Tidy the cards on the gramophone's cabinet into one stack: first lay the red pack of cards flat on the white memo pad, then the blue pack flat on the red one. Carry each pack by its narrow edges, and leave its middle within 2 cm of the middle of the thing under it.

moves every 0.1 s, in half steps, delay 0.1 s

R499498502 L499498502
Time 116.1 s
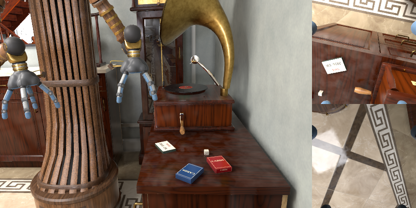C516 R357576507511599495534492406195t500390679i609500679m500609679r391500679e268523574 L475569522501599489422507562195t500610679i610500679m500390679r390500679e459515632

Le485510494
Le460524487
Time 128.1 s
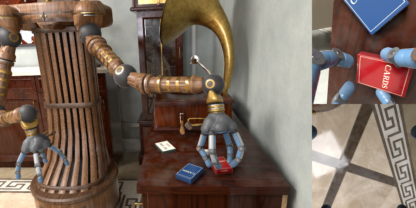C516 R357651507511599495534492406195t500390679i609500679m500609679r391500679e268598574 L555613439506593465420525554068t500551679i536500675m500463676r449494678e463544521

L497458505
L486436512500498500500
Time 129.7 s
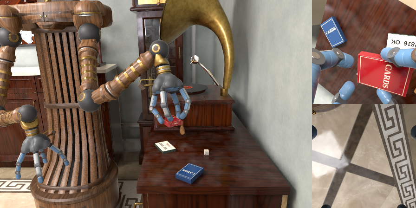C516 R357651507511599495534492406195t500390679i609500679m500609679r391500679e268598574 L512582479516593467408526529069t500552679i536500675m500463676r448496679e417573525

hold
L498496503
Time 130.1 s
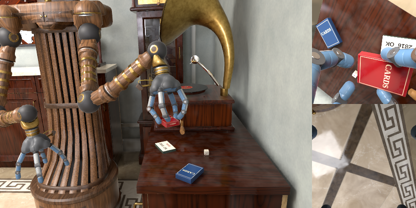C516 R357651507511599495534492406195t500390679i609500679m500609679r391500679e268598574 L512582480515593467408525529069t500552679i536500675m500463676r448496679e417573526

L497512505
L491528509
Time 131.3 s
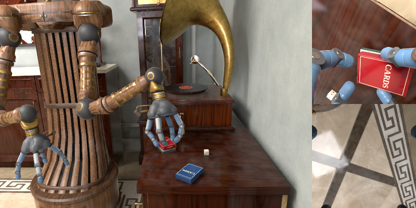C516 R357651507511599495534492406195t500390679i609500679m500609679r391500679e268598574 L508610484516594468408525529068t500551679i536500675m500463676r448495679e409587541

L499500502i502500500m500498500
L499498502t500503500i503500500m500497500r498502500
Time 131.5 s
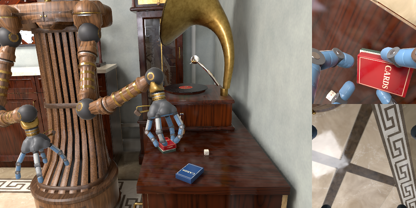C516 R357651507511599495534492406195t500390679i609500679m500609679r391500679e268598574 L508610484516594468408525529070t500552679i536500675m500463676r447494679e409587541

Lt500503500i504500500m500496500r498502500
Lt500506500i507500501m500493501r495502500
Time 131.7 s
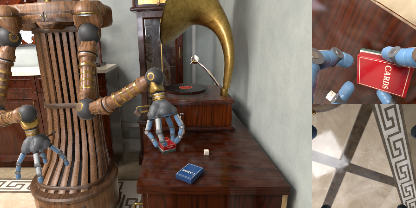C516 R357651507511599495534492406195t500390679i609500679m500609679r391500679e269598574 L508610484516594468408525529074t500554679i538500675m500461676r446495679e409587541

Lt500512500i519500502m500482502r488504500
Lt500512500i523500503m500478503r485504500
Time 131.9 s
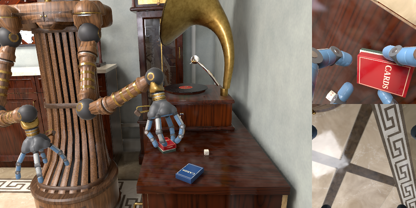C516 R357651507511599495534492406195t500390679i609500679m500609679r391500679e269598574 L508610484516594468408525529079t500557679i541500676m500458676r444496679e409587541

Lt500506500m500481502r491503500
Li511500501r498501500
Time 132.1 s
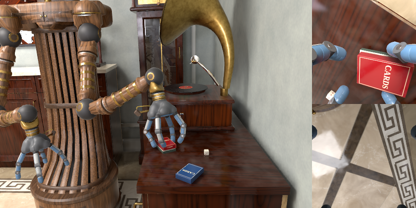C516 R357651507511599495534492406195t500390679i609500679m500609679r391500679e268598574 L508610484516594468408525529102t500565679i556500678m500443678r434499679e409587541

L499496502i505500501m500495500r503501500
L500496500t500499500
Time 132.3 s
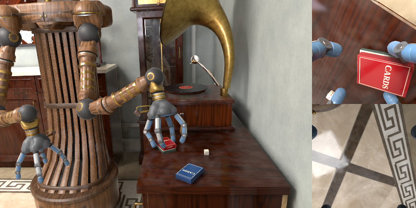C516 R357651507511599495534492406195t500390679i609500679m500609679r391500679e268598574 L508610484516594468408525529108t500565679i562500678m500437679r433499679e409587541

hold
Li501500500
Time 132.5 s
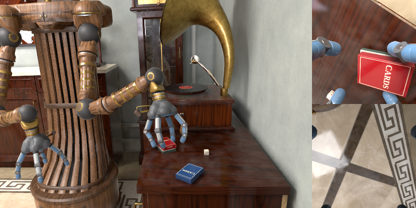C516 R357651507511599495534492406195t500390679i609500679m500609679r391500679e268598574 L508610484516594468408525529109t500565679i564500679m500436678r435500679e409587541

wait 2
L499478502t500503500i503500500m500496500r497500500
L498460499500502500500
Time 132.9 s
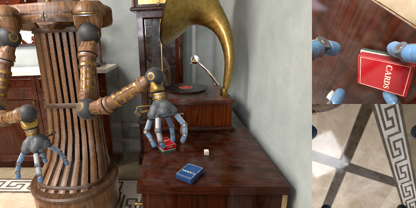C516 R357651507511599495534492406195t500390679i609500679m500609679r391500679e268598574 L508610484516594468408525529109t500565679i564500679m500436678r435500679e409587541

L503448485500510500500i503500500
L509446470500520500500
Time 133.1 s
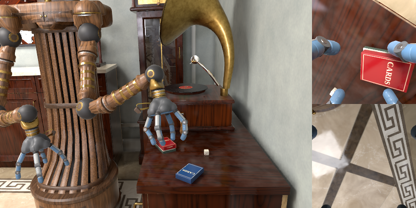C516 R357651507511599495534492406195t500390679i609500679m500609679r391500679e268598574 L508605483515594468408525530114t500567679i566500679m500433678r433500679e411584537

L513456460502528501500
L515470454502532501500
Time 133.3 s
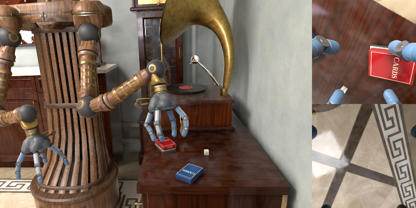C516 R357651507511599495534492406195t500390679i609500679m500609679r391500679e268598574 L510599479512594467411525538115t500567679i567500679m500433678r433500679e415580533

L516478450500534500500
L514482449498534499500
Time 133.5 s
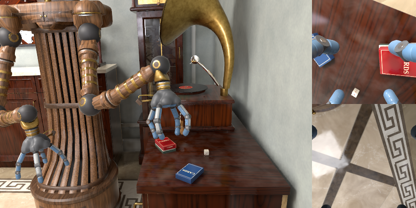C516 R357651507511599495534492406195t500390679i609500679m500609679r391500679e268598574 L511597473507594467417524550115t500567679i567500679m500433678r433500679e420576529

L513484450500534500500
L513486450500534500500
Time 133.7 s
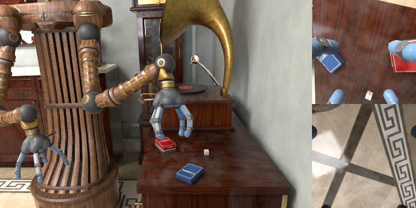C516 R357651507511599495534492406195t500390679i609500679m500609679r391500679e268598574 L513595467503594466424524560115t500567679i567500679m500433678r433500679e425572526

L516488450498532499500
L516490450498532499500
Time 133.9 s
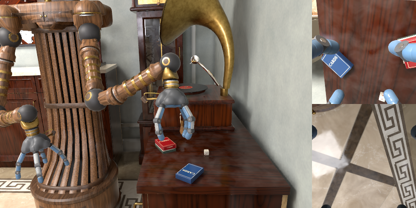C516 R357651507511599495534492406195t500390679i609500679m500609679r391500679e268598574 L514595463499594467430523568115t500567679i567500679m500433678r433500679e427570525

L513492450497532500500
L513492450497534500500
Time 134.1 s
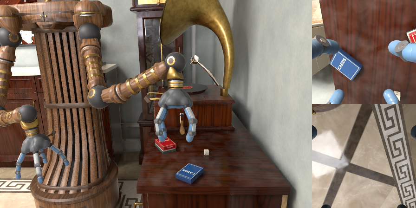C516 R357651507511599495534492406195t500390679i609500679m500609679r391500679e268598574 L516594456494594467442523578115t500567679i567500679m500433678r433500679e435564521

L516494450497534500500
L516496450496532499500
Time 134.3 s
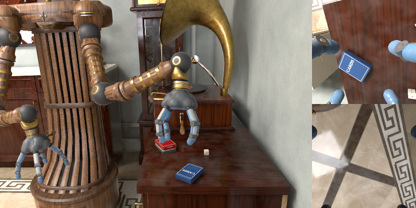C516 R357651507511599495534492406195t500390679i609500679m500609679r391500679e268598574 L518593450489594468453523585115t500567679i567500679m500433678r433500679e440559520

L515498452496532499500
L513500450496532499500
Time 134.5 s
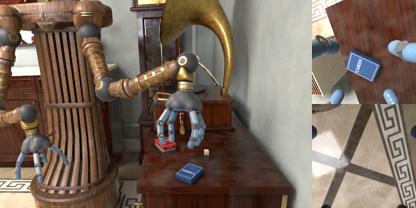C516 R357651507511599495534492406195t500390679i609500679m500609679r391500679e268598574 L519593445485594469464524590115t500567679i567500679m500433678r433500679e446554518

L511500456496528499500
L509502467496522499500
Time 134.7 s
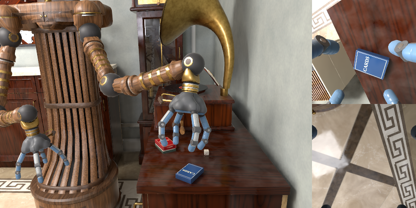C516 R357651507511599495534492406195t500390679i609500679m500609679r391500679e268598574 L521594439481594470475525594115t500567679i567500679m500433678r433500679e451548517

L506502477498516499500
L503502485498510499500
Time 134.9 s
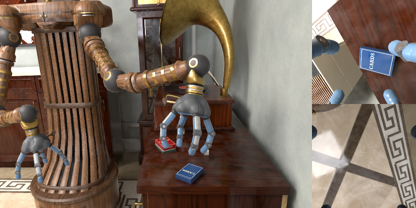C516 R357651507511599495534492406195t500390679i609500679m500609679r391500679e268598574 L522594436479593471481525595115t500567679i567500679m500433678r433500679e453546517

L499498492
hold
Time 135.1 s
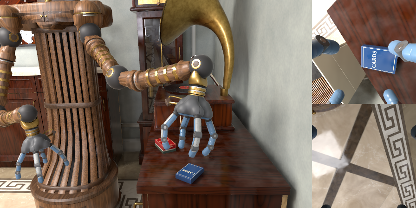C516 R357651507511599495534492406195t500390679i609500679m500609679r391500679e268598574 L522595435478593472485525596115t500567679i567500679m500433678r433500679e456543517

L499496502498500499500
hold
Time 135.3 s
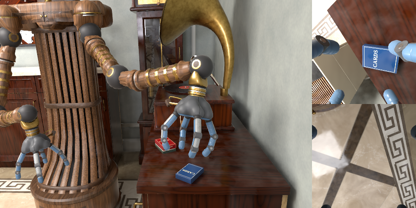C516 R357651507511599495534492406195t500390679i609500679m500609679r391500679e268598574 L522595434478593472485525596115t500567679i567500679m500433678r433500679e456544517

L497500500t500497500i497500500m500503500r503500500
L493508493t500498500
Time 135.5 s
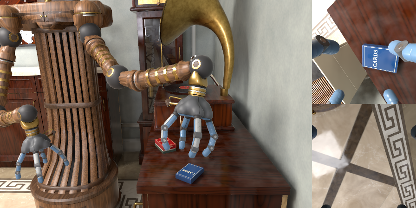C516 R357651507511599495534492406195t500390679i609500679m500609679r391500679e268598574 L522595434478593472486526596115t500567679i567500679m500433678r433500679e456544517

L487520484t500494499i492500499m500508499r508500499
L486536475t500499500i499500500m500500501r501500500
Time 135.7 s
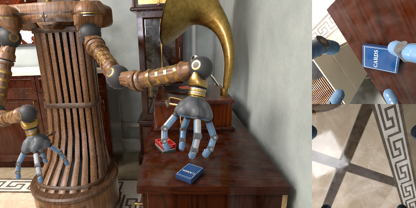C516 R357651507511599495534492406195t500390679i609500679m500609679r391500679e268598574 L522597433478593472486526596111t500566679i565500679m500435678r435500679e456543517

L486550475500500500500t500496500i495500500m500505500r505500500
L490550486t500500501i501500501m500499501r499500501
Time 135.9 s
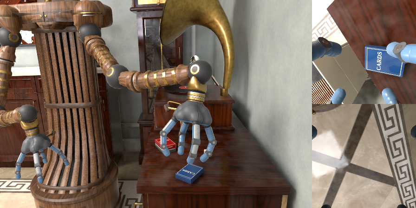C516 R357651507511599495534492406195t500390679i609500679m500609679r391500679e268598574 L521600430478593472486525596106t500563678i562500678m500438678r438500678e456543517

L495542497i501500500
L497530500t500501500r498500500
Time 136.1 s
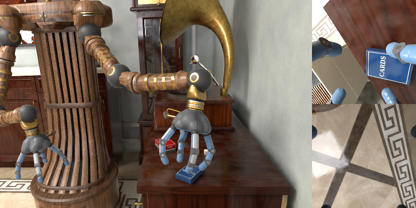C516 R357651507511599495534492406195t500390679i609500679m500609679r391500679e268598574 L520607428477593472486525596105t500562679i562500679m500438679r438500679e457543517

L499518502t500497500i497500500m500503500r503500500
L498506503t500491500i490500500m500509500r509500500
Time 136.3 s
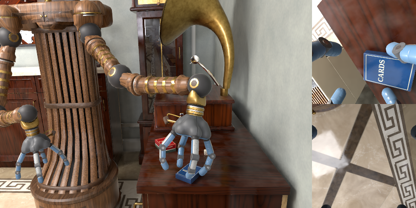C516 R357651507511599495534492406195t500390679i609500679m500609679r391500679e268598574 L520610428477593472486525596106t500563679i563500679m500437679r437500679e458543518

L498502503t500488500i488500500m500512500r512500500
Lt500487500i488500500m500512500r512500500
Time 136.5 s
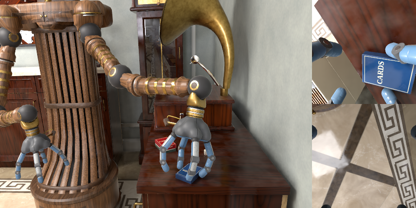C516 R357651507511599495534492406195t500390679i609500679m500609679r391500679e268598574 L520611428478593472486525596101t500560679i560500679m500440679r440500679e458543518

L498500503t500500499i488500500m500513500r499500500
Lt500502499i488500500m500512500
